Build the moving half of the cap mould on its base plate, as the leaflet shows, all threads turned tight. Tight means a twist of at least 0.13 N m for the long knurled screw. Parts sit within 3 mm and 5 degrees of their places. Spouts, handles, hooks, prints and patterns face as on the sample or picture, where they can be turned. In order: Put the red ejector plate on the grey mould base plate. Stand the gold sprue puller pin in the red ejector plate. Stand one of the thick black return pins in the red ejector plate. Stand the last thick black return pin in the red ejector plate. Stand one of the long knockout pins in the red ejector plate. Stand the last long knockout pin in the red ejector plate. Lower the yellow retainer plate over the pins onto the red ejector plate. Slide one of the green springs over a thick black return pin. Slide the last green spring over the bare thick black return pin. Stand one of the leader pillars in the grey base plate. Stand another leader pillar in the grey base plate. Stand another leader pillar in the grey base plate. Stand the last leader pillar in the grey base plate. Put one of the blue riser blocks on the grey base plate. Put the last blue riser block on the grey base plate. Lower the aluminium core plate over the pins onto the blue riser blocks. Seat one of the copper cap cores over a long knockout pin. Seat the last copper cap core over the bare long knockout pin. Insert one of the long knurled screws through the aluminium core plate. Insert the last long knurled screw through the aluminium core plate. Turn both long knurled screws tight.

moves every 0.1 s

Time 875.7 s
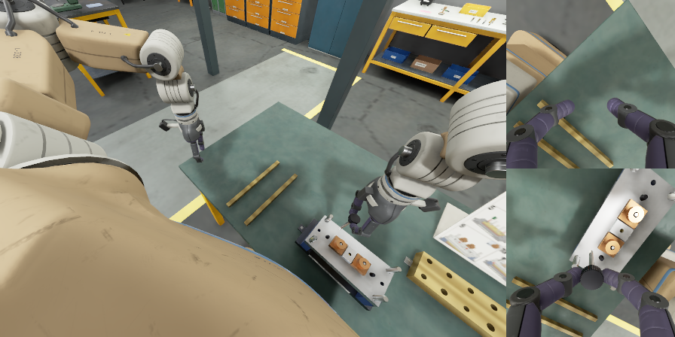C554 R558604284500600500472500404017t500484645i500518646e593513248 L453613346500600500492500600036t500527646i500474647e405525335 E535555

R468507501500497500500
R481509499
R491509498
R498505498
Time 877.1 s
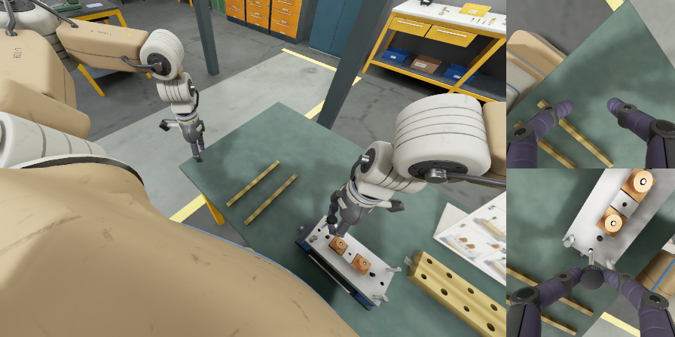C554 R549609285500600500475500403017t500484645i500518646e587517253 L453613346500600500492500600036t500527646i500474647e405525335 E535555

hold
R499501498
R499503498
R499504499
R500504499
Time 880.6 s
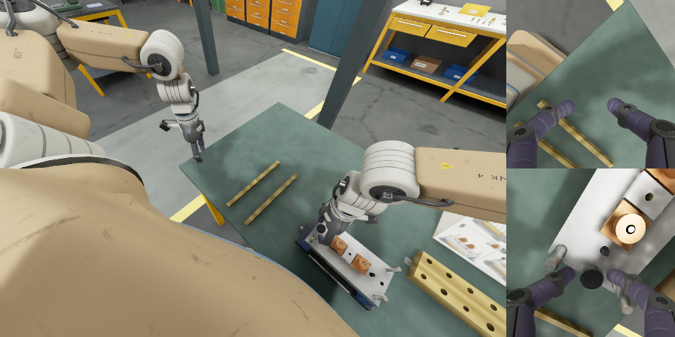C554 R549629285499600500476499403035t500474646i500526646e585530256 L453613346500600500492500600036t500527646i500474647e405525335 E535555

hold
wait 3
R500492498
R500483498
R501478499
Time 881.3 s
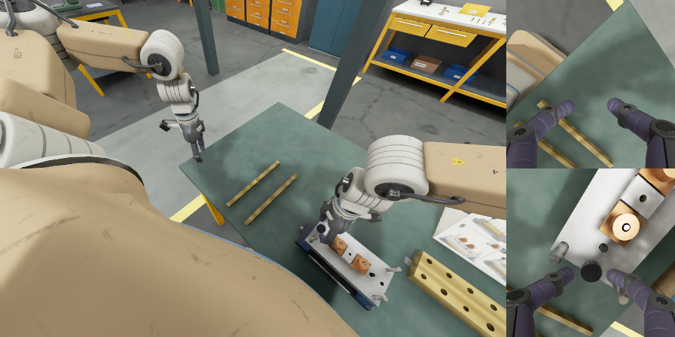C554 R549624284499600500476500403035t500474646i500526646e586528256 L453613346500600500492500600036t500527646i500474647e405525335 E535555

R501477499
R500475498
R500475498
R500478498
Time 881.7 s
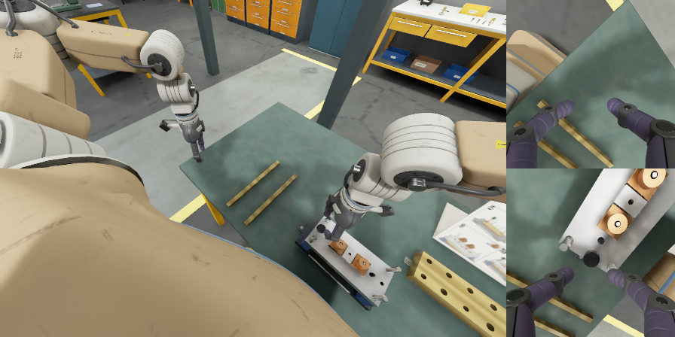C554 R549614285499600500476500403035t500474646i500526646e587521254 L453613346500600500492500600036t500527646i500474647e405525335 E535555

R500484498
R500492499
hold
hold
hold
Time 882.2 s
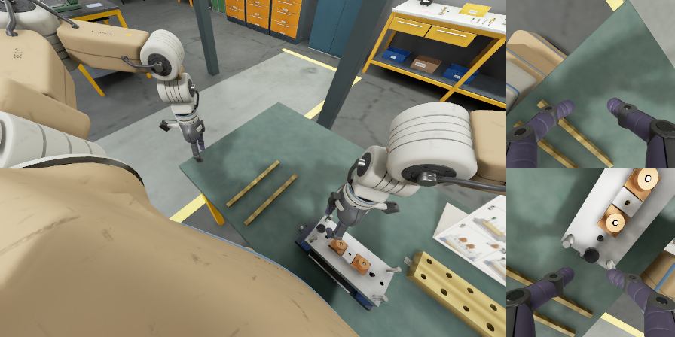C554 R549612285499600500476500403035t500474646i500526646e587519254 L453613346500600500492500600036t500527646i500474647e405525335 E535555

hold
B500499500
B499490500
B496476500
B494464500
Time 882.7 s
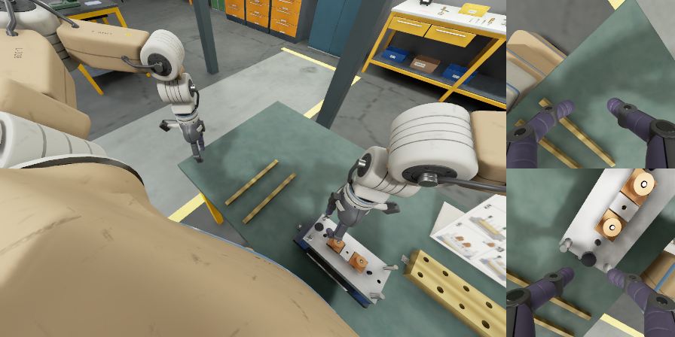C555 R550612284500600499476499403035t500474646i500526646e589518252 L454614346500600499492501600036t500527646i500474647e408525333 E535555

R504498494 B494459500
B495462500
B496475499
hold
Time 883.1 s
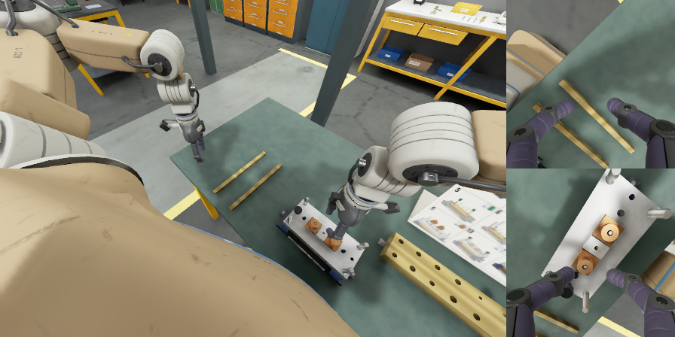C554 R548612285499600500476500403035t500474646i500526646e585519256 L453613347499600500492500600036t500527646i500474647e403525337 E535555

hold
hold
hold
hold
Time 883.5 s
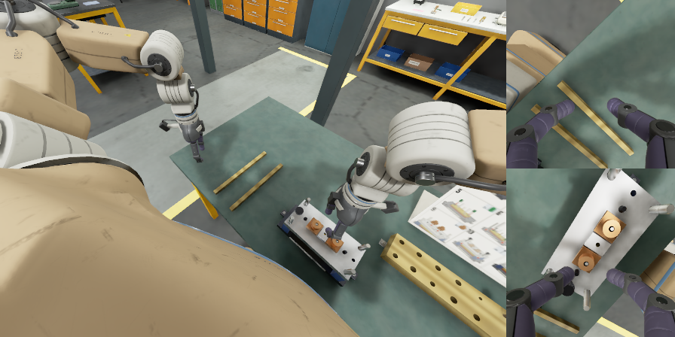C555 R549611284500600499476499403035t500474646i500526646e588518253 L453614346500600499492501600036t500527646i500474647e406525334 E535555

L502497496
R500499498 E488500
E464500
E432500
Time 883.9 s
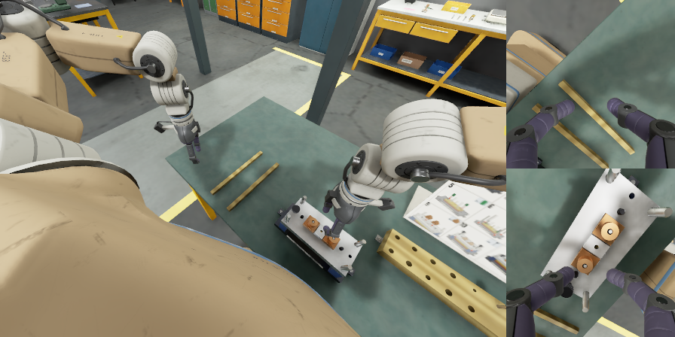C554 R546611287499600500481500402035t500474646i500526646e585519258 L447614344500600500487500599036t500527646i500474647e400525330 E532555

E401500
E375500
E359500
L501498499 E355500
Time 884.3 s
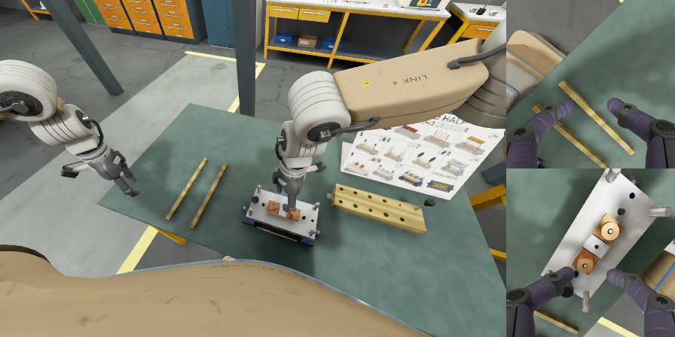C554 R514612304500600499529500404035t500474646i500526646e562519297 L400613307500600500442500582036t500527646i500474647e365525273 E504555

E362500
E381500
E410500
E445500
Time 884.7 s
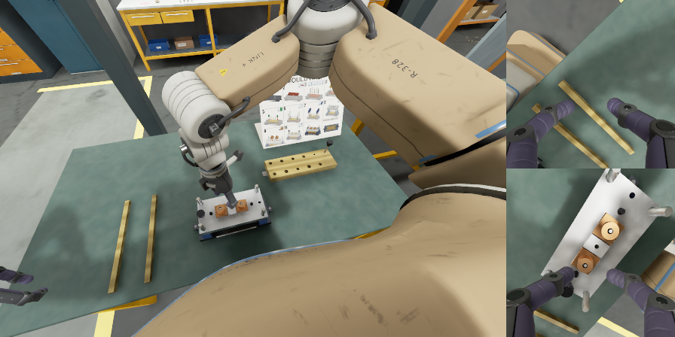C554 R474612302500600499574499433035t500474646i500526646e519519321 L374614246500600500408500540036t500527646i500474647e362525198 E473555

hold
hold
hold
hold
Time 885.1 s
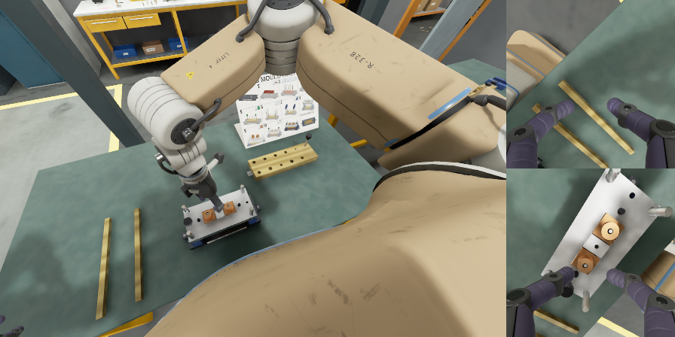C554 R467612299500600499580499440035t500474646i500526646e510519322 L373614234500600500405500531036t500527646i500474647e365525186 E468555

hold
hold
R509498506500499500500
R518498514
R527500524500498500500
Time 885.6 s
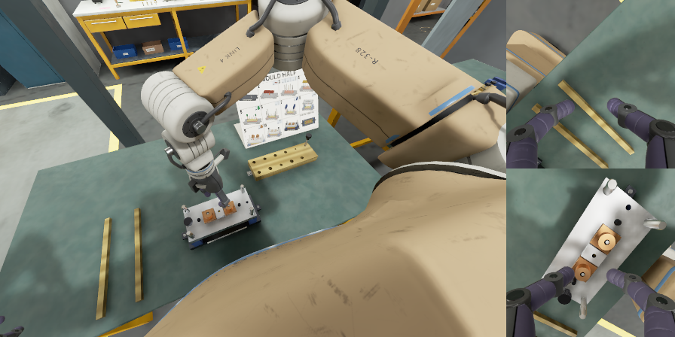C554 R472611303500600499581499441035t500474646i500526646e514518325 L373614235500600500405500531036t500527646i500474647e366525186 E468555

R534503531500497500500
R538505534500497500500
R539506535500497500500
R539505536500496500500
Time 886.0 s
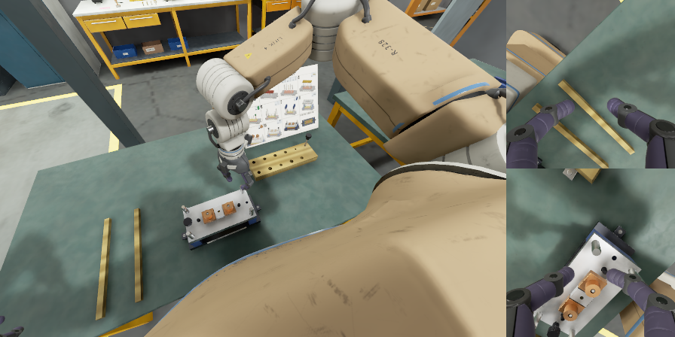C554 R488614318500600499584500445035t500474646i500526646e530519335 L373613234500600500405500531036t500527646i500474647e365525186 E468555

R539505535500496500500
R539505534501497500500e540498510
R539505535501497500500
R539504535500497500500
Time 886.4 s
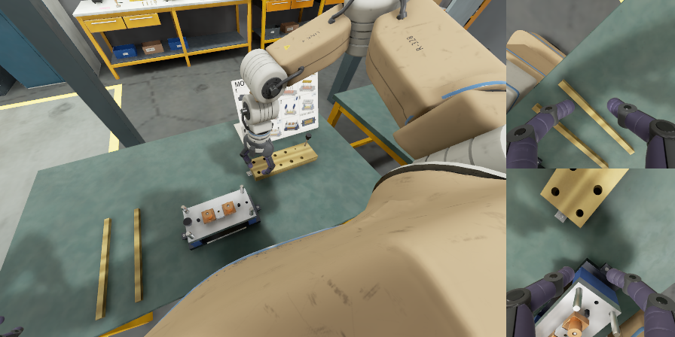C554 R505617334499600499587500450035t500474646i500526646e549519339 L373613234500600500405500531036t500527646i500474647e365526185 E468555

R540505536500497499500
R539505536501497499500
R538504535501497500500
R539504535501496500500e532508498
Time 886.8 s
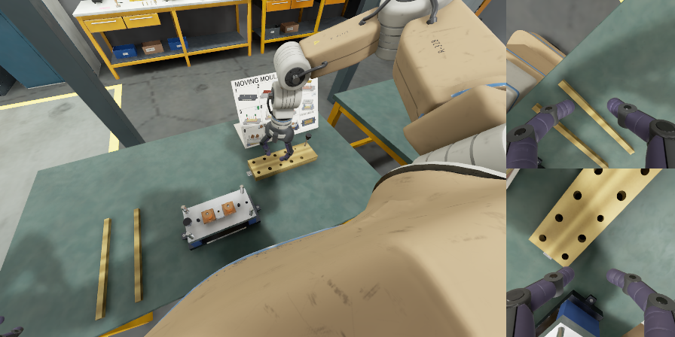C554 R521619349500600499589500454035t500474646i500526646e565521340 L373613234500600500405500531036t500527646i500474647e365526185 E468555

R539505536501496500500e528509497
R539505536500497500500e524511497
R538504535500497500500e517513498
R539504535501496500500e512509498
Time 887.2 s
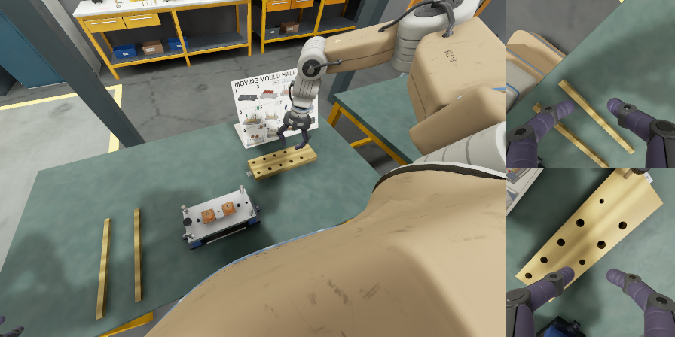C554 R538622365499600498591500458035t500474646i500526646e577527338 L373614234500600500405500531036t500527646i500474647e365526185 E468555

R539504535501496500500e509507498
R537504533501497500500e504509500
R533503531501497499500e498509503
R528503527501497499500
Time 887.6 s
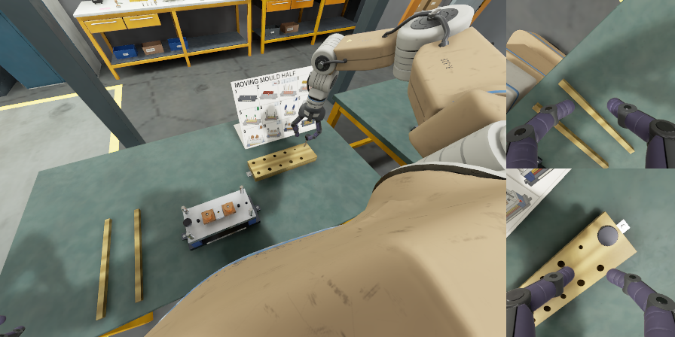C554 R554625379499600499593500463035t500474646i500526646e579530338 L373614234500600500405500531036t500527646i500474647e365525185 E468555

R524503522
R517502515501499500500
R511504508501499500500
R505502504
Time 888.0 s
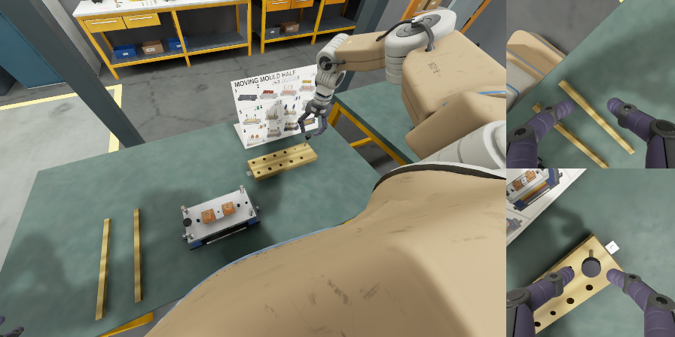C554 R561626386499600499594500465035t500474646i500526646e576532338 L373614234500600500405500531036t500527646i500474647e365526185 E468555

hold
hold
hold
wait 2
R499498497
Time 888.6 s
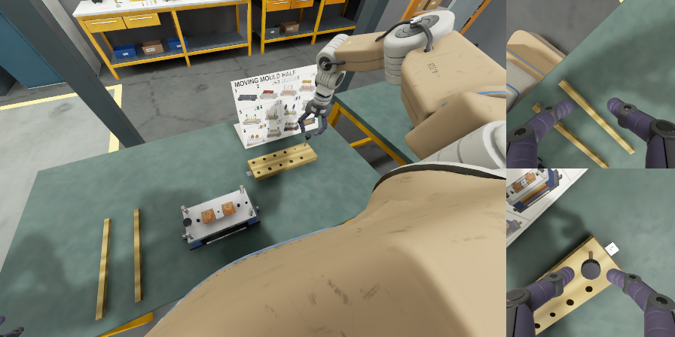C554 R561626386499600499594500465035t500474646i500526646e576532339 L373614234500600500405500531036t500527646i500474647e365526185 E468555

hold
hold
hold
R501504498
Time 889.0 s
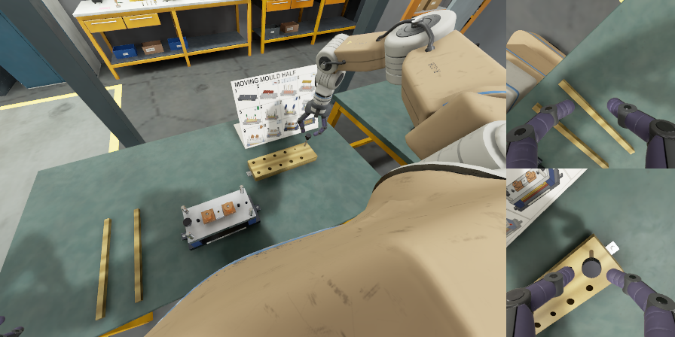C554 R560626386499600499594500465035t500474646i500526646e576532339 L373614234500600500405500531036t500527646i500474647e365526185 E468555

R501509497
R500512498
R500512499501499500500
R500508499
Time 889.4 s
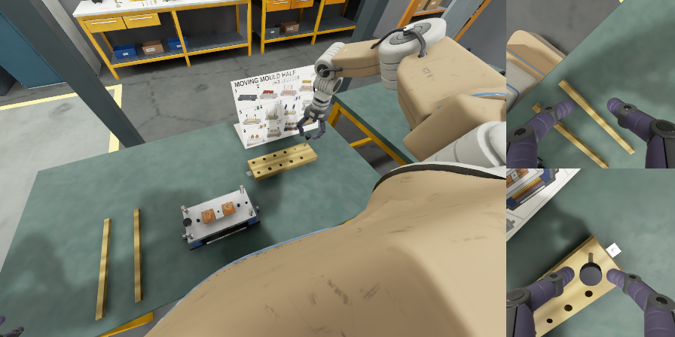C554 R560631385500600500594500465035t500474646i500526646e575535339 L373614234500600500405500531036t500527646i500474647e365526185 E468555

hold
hold
hold
R501498498t500510500i500490500
Rt500504499i500493498
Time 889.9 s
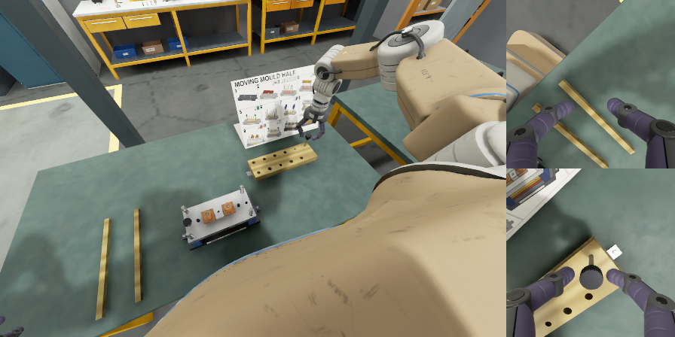C554 R560632385500600500594500465032t500475646i500524646e575536339 L373614234500600500405500531036t500527646i500474647e365526185 E468555

Rt500503500i500497500
Rt500504500i500496500
Rt500503501i500498501
Rt500504501i500496501
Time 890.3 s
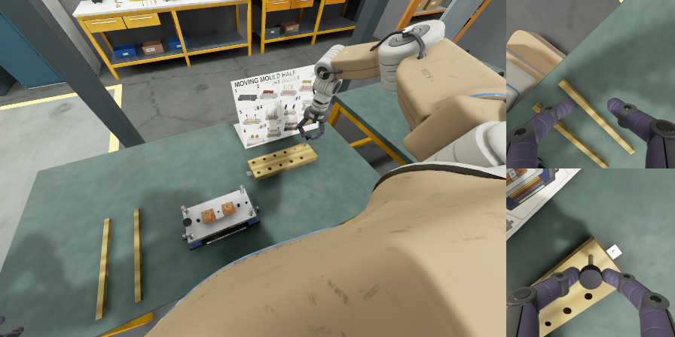C554 R560632385500600500594500465022t500481646i500519647e575536339 L373614234500600500405500531036t500527646i500474647e365526185 E468555

Rt500504498i500492497
Rt500512495i500481492
Rt500519491i500472486
Rt500519491
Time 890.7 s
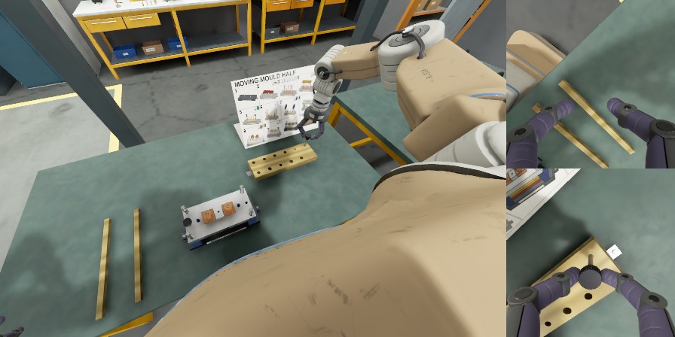C554 R560632385500600500594500465018t500482646i500517646e575536339 L373614234500600500405500531036t500527646i500474647e365526185 E468555

R500497498t500520491i500472486
R500489498t500520491i500471485
R500480498
R499476497t500520491
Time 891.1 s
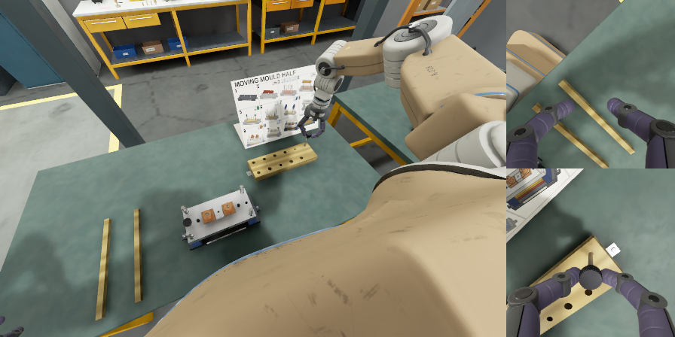C554 R560628385500600500594500465018t500483645i500517646e577533338 L373614234500600500405500531036t500527646i500474647e365526185 E468555

R496476494500498499500
R487480484500492499500
R478486472500486500500
R473491465499483500500
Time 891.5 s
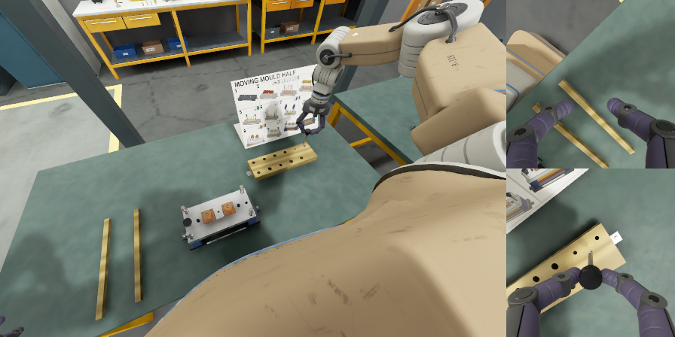C554 R555621379500600501597500476018t500483645i500517646e581528337 L373614234500600500405500531036t500527646i500474647e365526185 E468555

R470491462499482500500
R468491462499481501500
R468491462499481501500
R469491462499481500500
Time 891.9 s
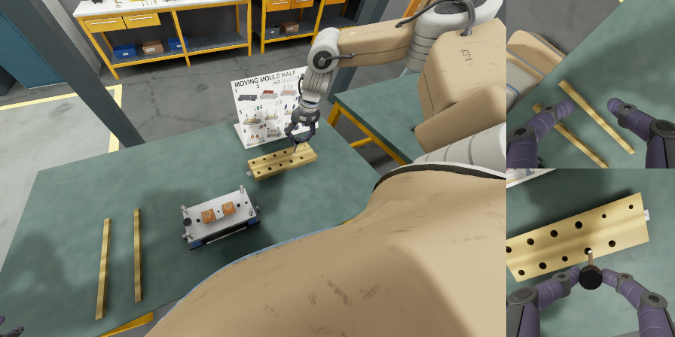C554 R541617363500600500600500504018t500483645i500517646e582525336 L373614234500600500405500531036t500527646i500474647e365526185 E468555

R469491462499481500500
R469492462499481500500
R468492461499481501500
R469492461499481501500
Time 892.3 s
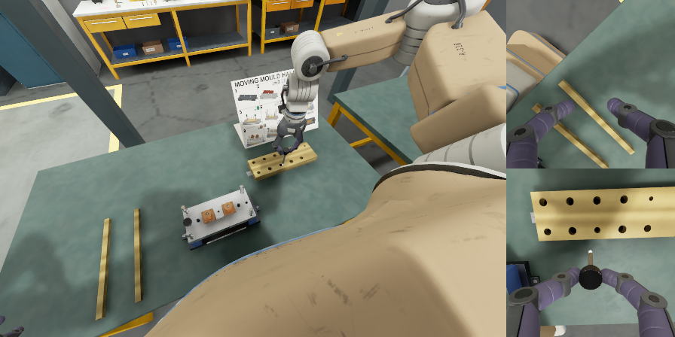C554 R527614347500600500594500533018t500483645i500517646e575523338 L373614234500600500405500531036t500527646i500474647e365526186 E468555

R469491462499481500500
R469491463499481500500e465489503
R470492463499481500500e462484500
R470491463500481501500e460486497
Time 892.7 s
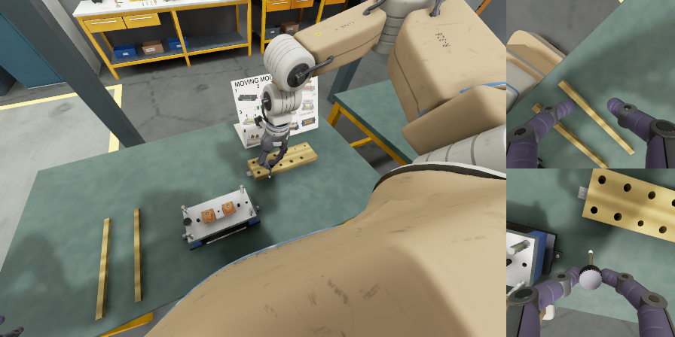C554 R512611331500600500581500559018t500483645i500517646e559518339 L373614234500600500405500531036t500527646i500474647e365525186 E468555

R470491463499482501500e461491496
R471492464499482500500e459493494
R473493467499483500500e460494491
R477494472499486501500
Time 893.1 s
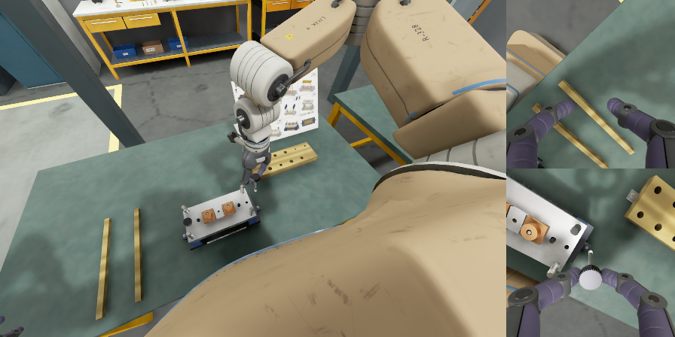C554 R499608316501600500561500579018t500483645i500517646e542514337 L373614234500600500405500531036t500527646i500474647e365525186 E468555

R482496477500488501500
R490501485500492500500
R496505492499496500500
R500504497
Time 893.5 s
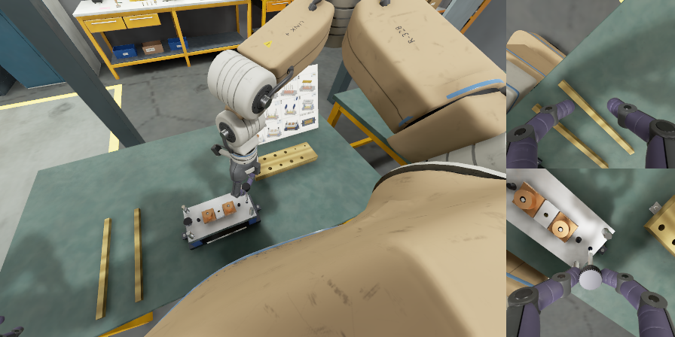C554 R493608309501600499551500586018t500483645i500517646e533514335 L373614234500600500405500531036t500527646i500474647e365525186 E468555

R501501499
hold
hold
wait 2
R502499501
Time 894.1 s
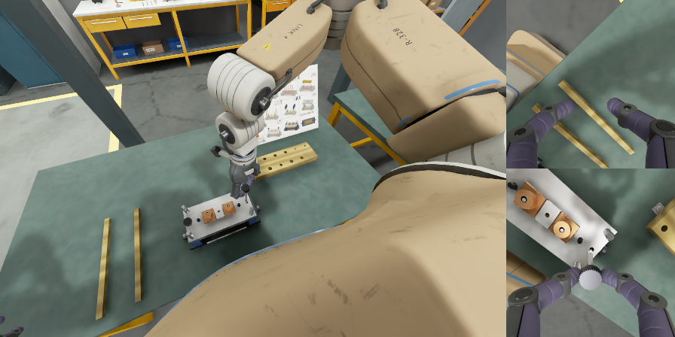C554 R493609308500600499551501586018t500483645i500517646e533514335 L373614234500600500405500531036t500527646i500474647e365525186 E468555

R503499501
hold
R502499500
hold
hold
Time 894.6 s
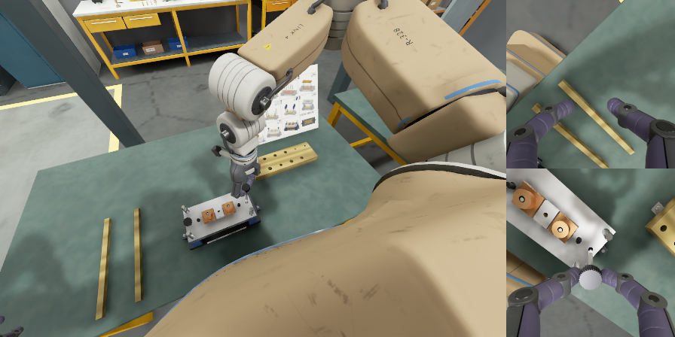C554 R493609309500600499551501586018t500483645i500517646e533515335 L373614234500600500405500531036t500527646i500474647e365525186 E468555

R502501500
R502504500
R501505500
R501504500
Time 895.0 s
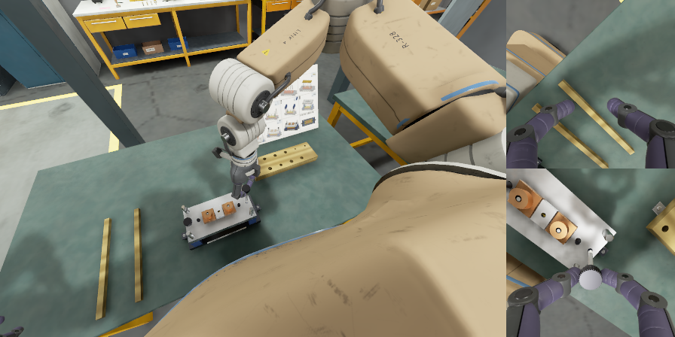C554 R493611309500600499551501586018t500483645i500517646e533516335 L373614234500600500405500531036t500527646i500474647e365525186 E468555

R501504499
R502505499
R502505499501500500500
R501505499
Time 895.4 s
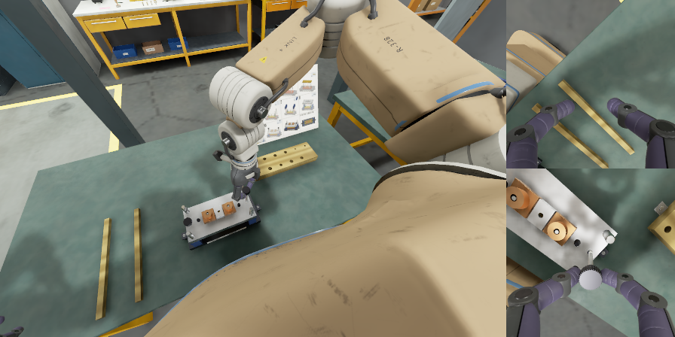C554 R493614309501600500551500586018t500483645i500517646e532518335 L373614234500600500405500531036t500527646i500474647e365525186 E468555

hold
hold
hold
R502509500
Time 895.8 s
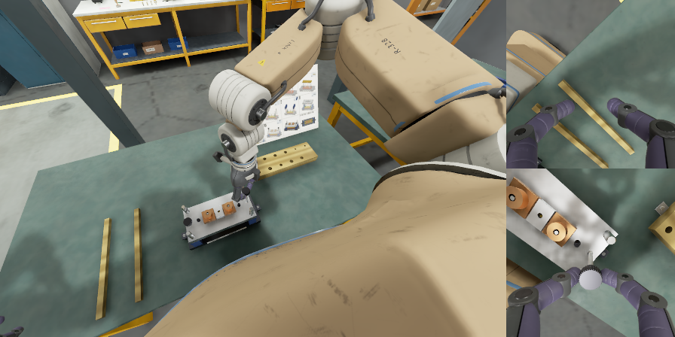C554 R493615309500600500551500586018t500483645i500517646e532519335 L373614234500600500405500531036t500527646i500474647e365525186 E468555

R502518500
R502520499
R501518499
R501517499
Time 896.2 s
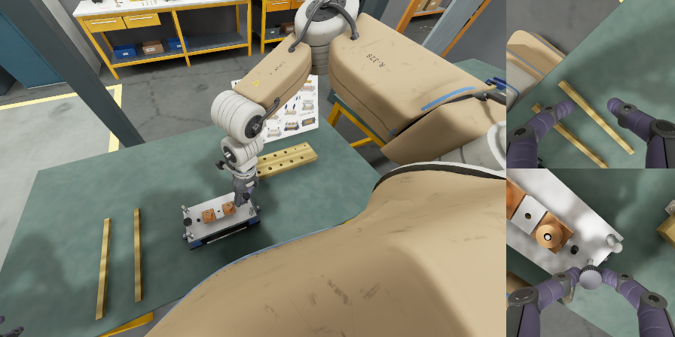C554 R493624309501600500551500586018t500483645i500517646e530525336 L373614234500600500405500531036t500527646i500474647e365525186 E468555

R502516500
R502512499
R501507499
R501503500
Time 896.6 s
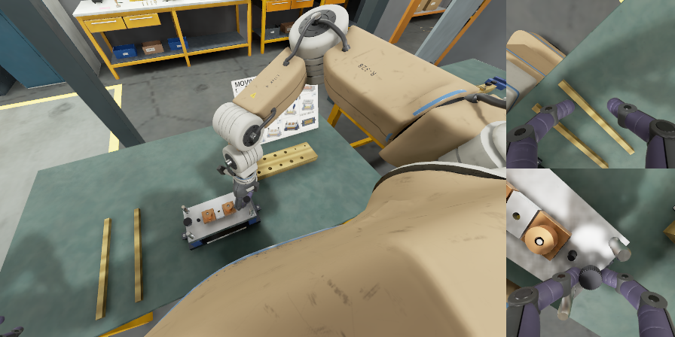C554 R493629309501600500551500586018t500483645i500517646e529530336 L373614234500600500405500531036t500527646i500474647e365525186 E468555

hold
hold
hold
Rt500511496i500484494 L507497504500496500500
Rt500501500i500499500 L514496509500492500500
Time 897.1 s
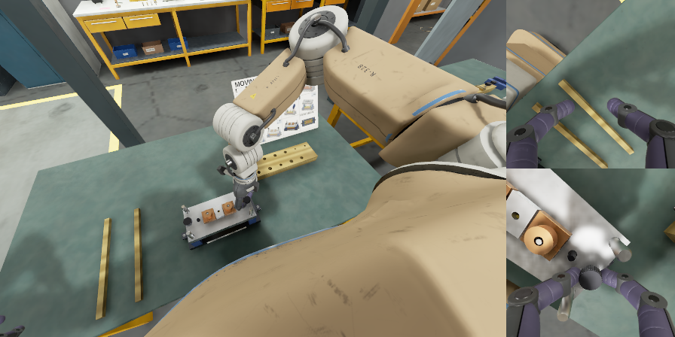C554 R493629309501600500551500586018t500482645i500517646e529530336 L374613235500600500404500529036t500527646i500474647e365525187 E468555

Rt500498500i500502500 L521497515500488500500
Rt500496500i500504500 L526499519500484500500
Rt500494500i500507500 L529500521500482500500
R502497500t500493500i500507500 L530500521500482500500
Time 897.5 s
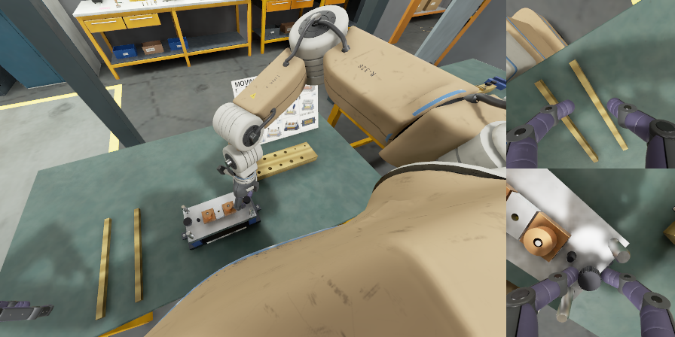C554 R493629309501600500551500586026t500478646i500521646e529530336 L384613243500600500400500507036t500527646i500474647e365523198 E468555

R502490499t500495500 L530500521500482500500
R502483498t500498500 L530501521500482500500e506496538
R501481498500499500500 L530501521500481499500e509497538
R501483499500496500500 L530500521500481499500e510499536
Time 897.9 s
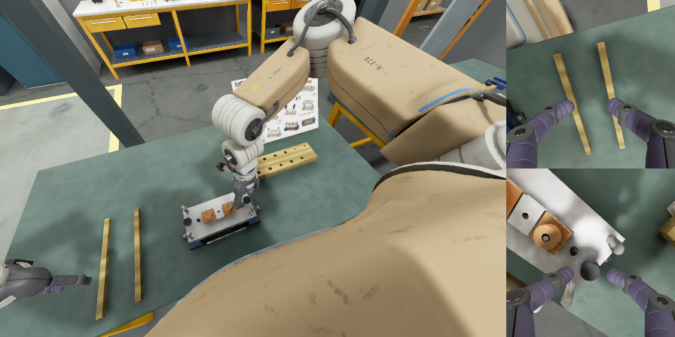C554 R493624309500600500550500586036t500473646i500526646e530526336 L397614252500600499402500479036t500527646i500474647e368522215 E468555

R502488500500491500500 L530500522501481500500e513498536
R501491500500487500500 L530500522501481500500e514500535
R501493499500486500500 L530500522500482500500e515503534
R501494499500487500500 L529500521500482500500e518502533
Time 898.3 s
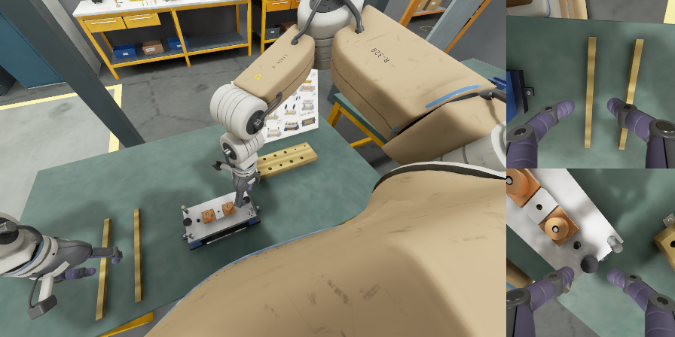C554 R493620309500600500535500594036t500473646i500526646e530522335 L410615262500600500412500453036t500527646i500474647e374522231 E468555

R501495499499489500500 L529500521500481500500
R501497499499491500500 L529500521501481500500
R501503499500495500500 L530500521501481500500
R501510499 L529500521500482500500e525497527
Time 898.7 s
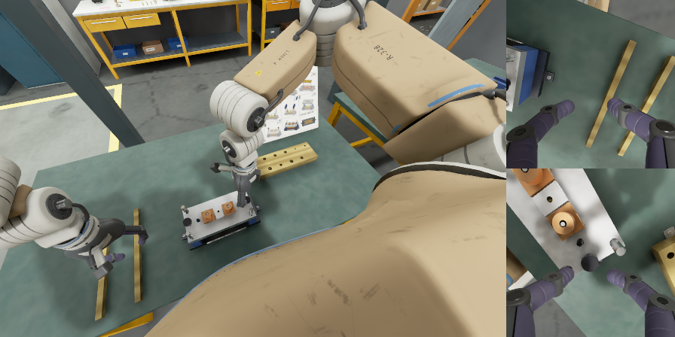C554 R493619308500600499522500597036t500473646i500526646e530522335 L422615271500600500429500430036t500527646i500474647e384523244 E468555

R501513499 L529500522500482500500e527494526
R501513499 L529500522501482500500e526499523
R501512499 L530500521501481500500e525504521
R501509499 L528500520500482500500e525506519
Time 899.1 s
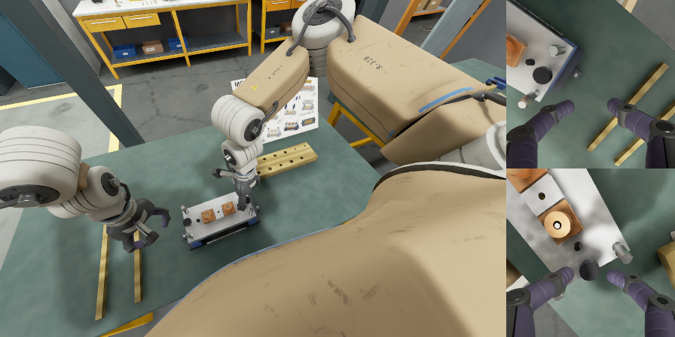C554 R493625308501600499522500597036t500473646i500526646e529526335 L435616281500600500451499413036t500527646i500474647e396522255 E468555

R501505498 L526500519500483500500e525506517
L525500518501484500500e525506515
L520501514501488500500
L515502510501491499500
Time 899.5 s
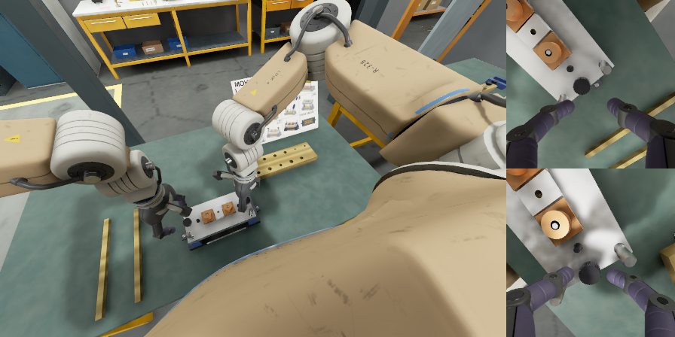C554 R493627308500600499522500597036t500473646i500526646e528528335 L445617289499600499472499404036t500527646i500474647e407525261 E468555

L509507505501494499500
L503511501
L501513500
L500514499500500500500
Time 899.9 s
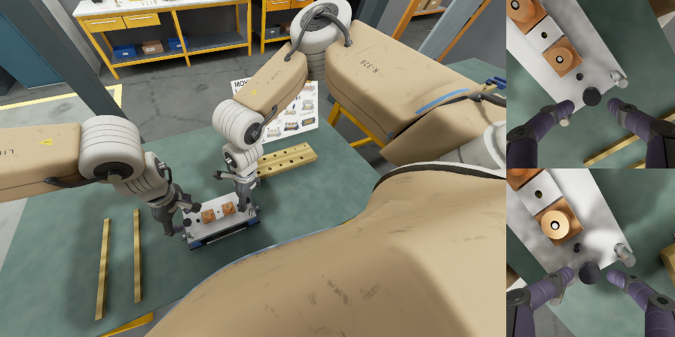C554 R493627308500600499522500597036t500473646i500526646e528528335 L448622291500600500478500403036t500527646i500474647e409529263 E468555

L500513498
L500511498
L500505499
hold
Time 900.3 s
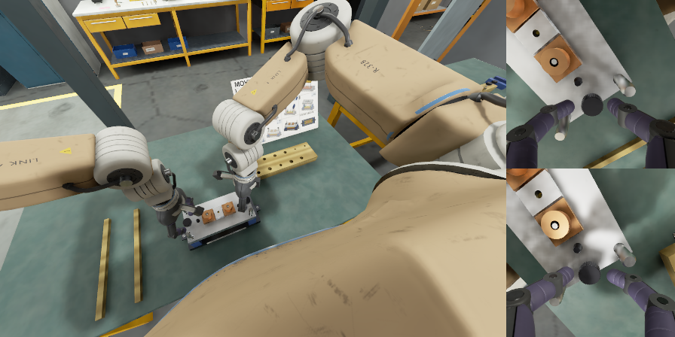C554 R493627308500600499522500597036t500473646i500526646e528528335 L448627291500600499478499402036t500527646i500474647e410532263 E468555

L500499498
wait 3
R499499498 L499499498
R498498498
R499498498 L499499498
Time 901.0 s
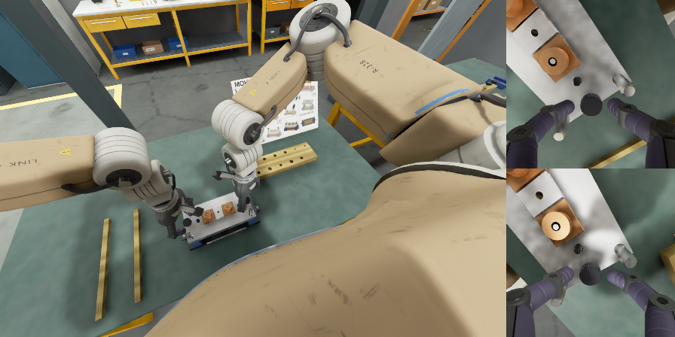C554 R493627308500600499522500597036t500473646i500526646e528528335 L448627291500600500478500403036t500527646i500474647e410532263 E468555

hold
hold
hold
L501499498
L501499498501500501500
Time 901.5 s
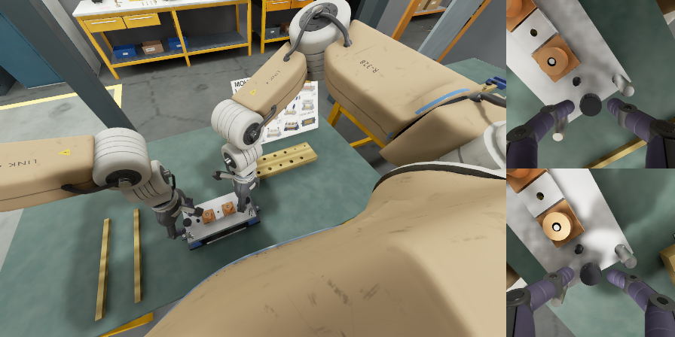C554 R493627308500600499522500597036t500473646i500526646e528528335 L448627290500600500478500403036t500527646i500474647e410532263 E468555

L501499498
L501499498500500500500
hold
hold
